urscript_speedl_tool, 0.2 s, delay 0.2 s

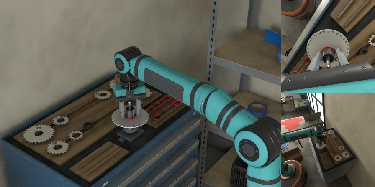R -47 977 1455, 0 100 0, -97 0 -26, 47. Camera 1073, 0 52 85, 100 1 0

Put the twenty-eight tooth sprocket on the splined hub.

speedl(in_tool([-0.001, 0.023, -0.148, -0.02, -0.06, -0.41]), a=5)
rq_move(145)
